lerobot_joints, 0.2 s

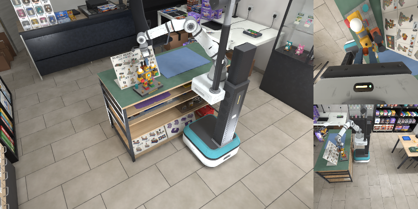R joints -59 36 74 -2 77 -17, 377 510 262, -3 -11 -99, 97 -24 0, 16. Torso joints 500. Base. Camera -994 1189 1120, 66 -36 -65, -51 -86 -4
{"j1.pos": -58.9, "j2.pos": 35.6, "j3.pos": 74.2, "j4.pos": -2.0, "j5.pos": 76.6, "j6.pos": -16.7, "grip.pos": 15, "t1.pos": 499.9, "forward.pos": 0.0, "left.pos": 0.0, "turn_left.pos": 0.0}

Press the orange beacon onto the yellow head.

{"j1.pos": -60.2, "j2.pos": 37.5, "j3.pos": 71.3, "j4.pos": -5.9, "j5.pos": 80.0, "j6.pos": -32.4, "grip.pos": 0, "t1.pos": 499.9, "forward.pos": 0.2, "left.pos": 0.1, "turn_left.pos": 0.0}
